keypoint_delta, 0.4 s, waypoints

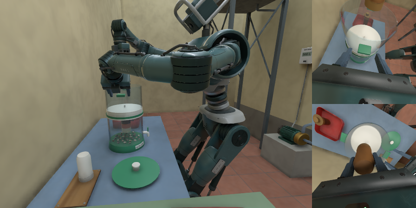R -184 -3 840, 1 100 0, 65 -1 -76, 51. L -169 113 688, -6 65 76, 100 -1 9, 69. Base. Camera 441, 0 23 97, 100 2 0

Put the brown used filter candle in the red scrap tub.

R489500596521500501478500496 L478491466507518486497536463 B500500500
